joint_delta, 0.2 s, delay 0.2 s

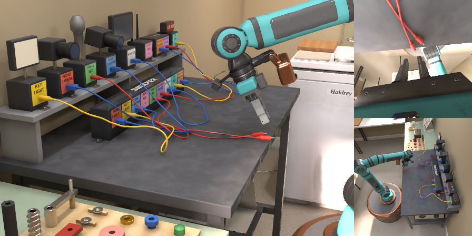R joints -25 -11 118 8 100 -163, 378 185 67, -47 -6 -88, 14 -99 0, 24. Camera 211 1380 463, 31 -89 -32, -94 -33 1

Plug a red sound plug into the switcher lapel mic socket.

R499520527493486467497
